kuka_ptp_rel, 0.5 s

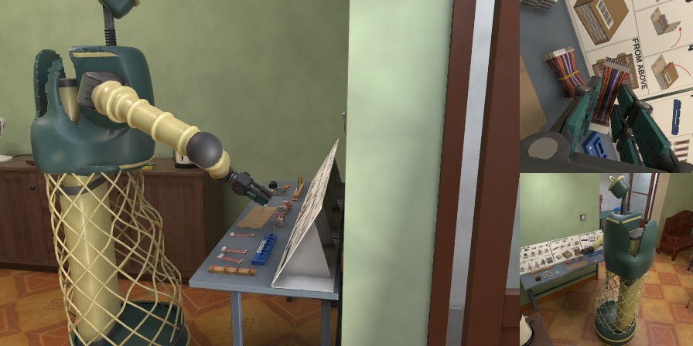R joints 69 32 67 119 0 92 57, 667 -44 127, 85 -11 -51, 35 -60 71, 24. Torso joints 807. Base. Camera 745 -1822 675, -5 97 -24, 100 5 -2

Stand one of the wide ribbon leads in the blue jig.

PTP_REL {A1 -9.54, A2 9.32, A3 0.71, A4 -0.74, A5 -27.19, A6 0.44, A7 31.95}
GRIP(18.3)
